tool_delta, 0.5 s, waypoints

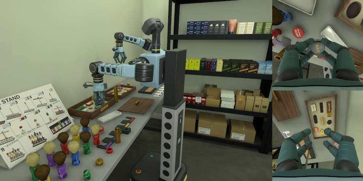R -147 236 1616, 0 100 0, -84 0 55, 30, tips 19 -23 131, 19 23 131, -19 23 131, -19 -23 131. L -226 401 1026, 0 100 1, -6 -1 100, 15, tips 19 15 130, 19 -16 130, -19 -16 130, -19 16 130. Base. Camera 553, 0 30 95, 100 1 0

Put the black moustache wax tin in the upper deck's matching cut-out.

R499499500500500500501t500501500i500500500m500500500r500500500 L499500499500500500485t499494498i500509497m500510496r500490496 B512348434
